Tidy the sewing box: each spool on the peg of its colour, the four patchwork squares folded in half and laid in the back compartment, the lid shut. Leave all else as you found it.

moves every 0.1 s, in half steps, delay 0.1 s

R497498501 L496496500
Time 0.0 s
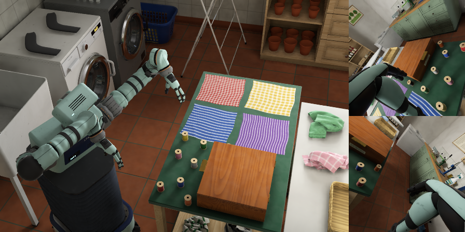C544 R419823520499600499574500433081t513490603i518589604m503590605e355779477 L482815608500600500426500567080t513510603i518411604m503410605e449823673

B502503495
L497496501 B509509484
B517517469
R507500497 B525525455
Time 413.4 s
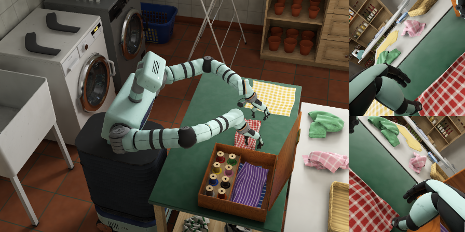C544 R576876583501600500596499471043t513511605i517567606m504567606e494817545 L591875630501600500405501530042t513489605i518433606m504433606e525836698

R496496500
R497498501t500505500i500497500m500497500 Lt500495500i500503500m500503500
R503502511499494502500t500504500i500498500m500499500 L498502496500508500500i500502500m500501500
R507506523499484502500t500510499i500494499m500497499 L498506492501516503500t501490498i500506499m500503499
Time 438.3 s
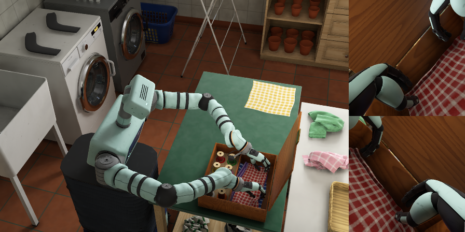C544 R572878510537593496592463488021t513523604i517556605m503556605e473824476 L583878546533593483418537543021t513477604i518444605m504444605e520846633

R493474503 L497472501
R492468502500500504500 L493468503501500503500
R486462503500502507500 L489462503503498507500
R477456503502504513500 L482456508506496510500
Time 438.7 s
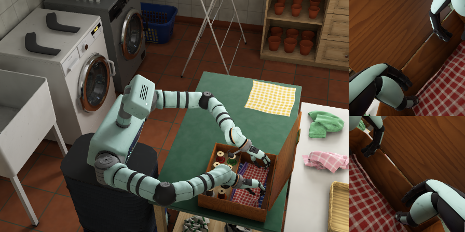C544 R571873510536593496593464488021t513523604i517556605m503556605e473820476 L582873546532593483417536543021t513477604i518444605m504444605e520844634

R468454499501508517500 L474454512508492514500
R457454498502510520500 L465454519509490520500
R451458496506512522500 L459456522508488521500e499458497
R449460495506514522500 L456458523508486521500
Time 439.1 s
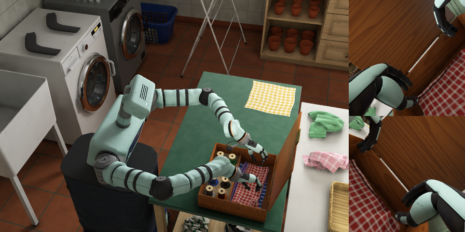C544 R565864510525597495595475483021t513523604i517556605m503556605e470811475 L577864549523597490412525540021t513477604i518444605m504444605e521836633

R447462494505514524500 L456462523508486521500
R454470496506510522500 L463470522509490520500
R463478496505506519500 L471478518508492518500
R476486497502506513500 L480484509505494512500
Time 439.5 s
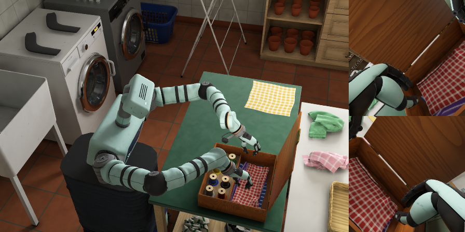C544 R553856509508600498596492473021t513523604i517556605m503556605e465803474 L567856554508600497406509532021t513477604i518444605m504444605e520828634

R488490497500504507500 L488490505503498507500
L493494503
hold
hold
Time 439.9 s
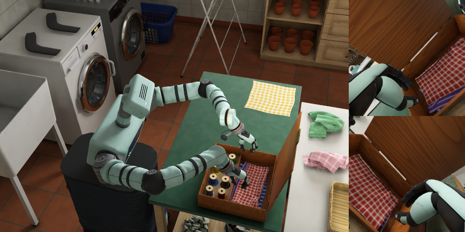C544 R550855508502600499595498470021t513523604i517556605m503556605e464801474 L565855556502600500405502530021t513477604i518444605m504444605e520825634

hold
B500503500
B500509500
B500516499
R499496509500500500500 L500498507499498502500 B500523499
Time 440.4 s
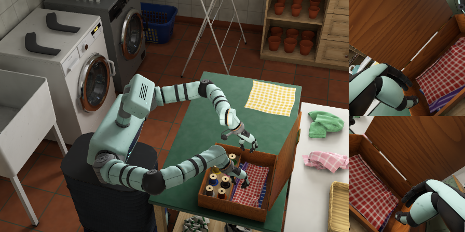C544 R550855509502600500595498470021t513523604i517556605m503556605e465801476 L565855557502600500405502530021t513477604i518444605m504444605e521825636

B499530499
L499496506 B499535499
B499541499
B499546498
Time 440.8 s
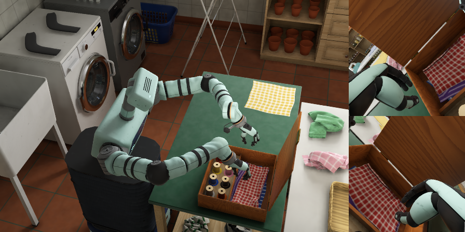C544 R554855522502600500595498470021t513523604i517556605m503556605e468801488 L569855569501600500405501530021t513477604i518444605m504444605e524825647

B499551498
B500556498
B500560498
B499563498
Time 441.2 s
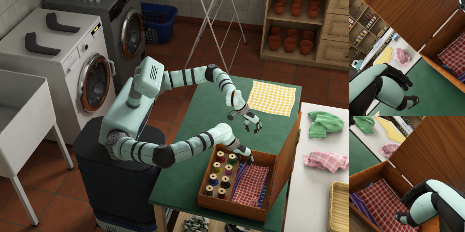C544 R560855542502600500595498469021t513523604i517556605m503556605e474801509 L575854589502600500405501530021t513477604i518444605m504444605e531825668

B499566498
B499568498
B499569497
B499570497
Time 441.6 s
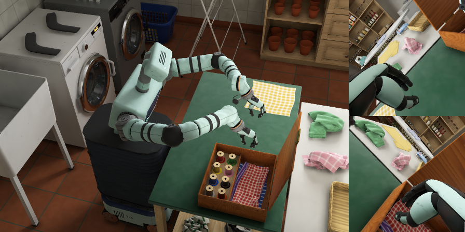C544 R568855570502600500595498469021t513523604i517556605m503556605e482801537 L584855617501600500405501531021t513477604i518444605m504444605e540825695

B499571498
B499570498
B499569497
B499568498
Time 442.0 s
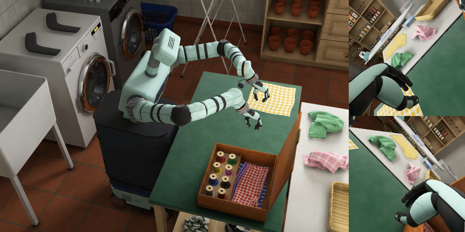C544 R578855599502600500595498468021t513523604i517556605m503556605e491801566 L593855645501600500405501532021t513477604i518444605m504444605e551825724

B499566498
B499563498
B499559498
B499555498
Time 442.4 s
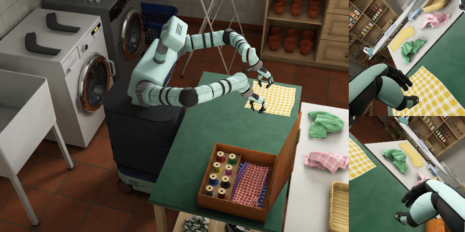C544 R586855626502600499595498467021t513523604i517556605m503556605e499801594 L602855673501600500405501532021t513477604i518444605m504444605e560825752

B499551498
B499546498
B499541499
B499535499
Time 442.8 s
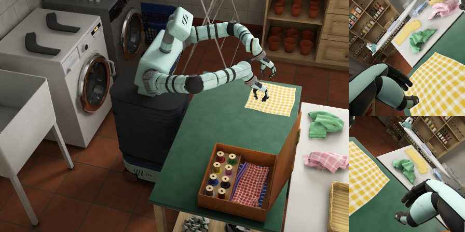C544 R593855647502600499594498467021t513523604i517556605m503556605e506801615 L609855694501600500406501533021t513477604i518444605m504444605e568825773

B500528499
B500522499
B500516499
B500509499
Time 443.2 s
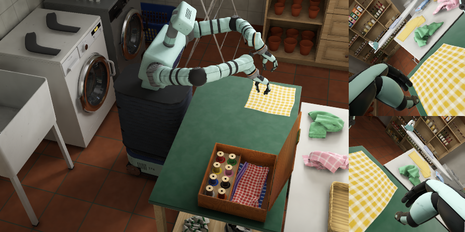C544 R597855659502600499594498467021t513523604i517556605m503556605e510801628 L614855706501600500406501533021t513477604i518444605m504444605e572825785

hold
hold
R505512496t500498500i500502500m500502500 L508510498t500501500i500499500m500499500
R517526499t500492500i500508500m500508500 L521526503t500507500i500493500m500493500
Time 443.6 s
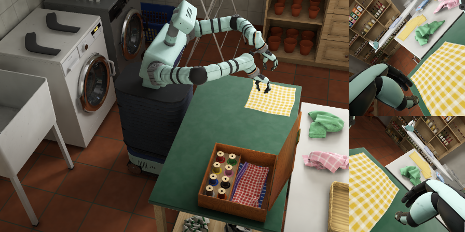C544 R598855661502600500594498466021t513523604i517556605m503556605e510801630 L614855707501600500406501533021t513477604i518444605m504444605e573825787

R523536500t500487500i500513500m500513500 L526536504t500512500i500488500m500488500
R523540497500502500500t500487500i500513500m500513500 L526538504500502500500t500514500i500486500m500487500
R518542497 L521540503t500510500
R515542498500500500500 L518542501i500495500
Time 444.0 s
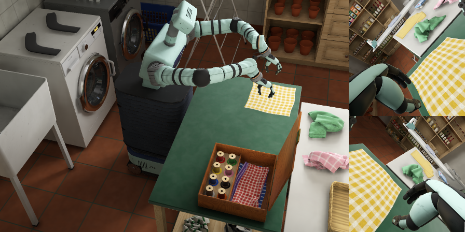C544 R603863660501600500594499466042t513512604i517567605m503567605e515806632 L620863708501600500406501534041t513487605i518434606m504433605e573830786

R513546498 L514544499
R511546497 L510546499500500500500
R507546497 L508546498
R504544498 L505544499
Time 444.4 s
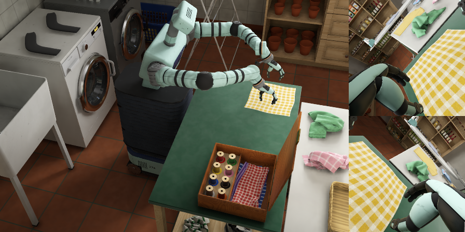C544 R606873659501600500594499466050t513508604i517571605m503571605e518813633 L624873707501600500406501534051t513492605i518429606m504429605e574836785

R503540499 L501540498
R500536500 L500536500
R498526499 L499528502
R497516501 L497518501
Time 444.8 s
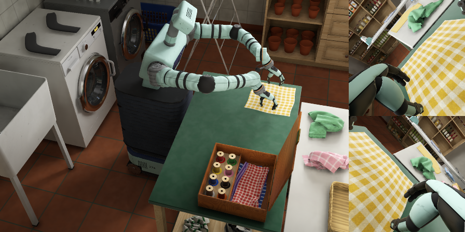C544 R607883659501600500594499466051t513508604i517571605m503571605e520818634 L625883707501600500406501534051t513492605i518429606m504429605e573842785

R497510501 L497510501
R497506501 L497506501
R497502501
hold
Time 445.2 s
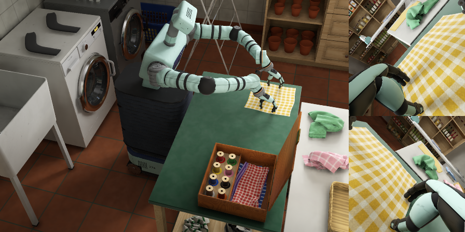C544 R607887659501600500594499466051t513508604i517571605m503571605e521820634 L625887707501600500406501534051t513492605i518429606m504429605e573844785

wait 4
R496496502
hold
hold
hold
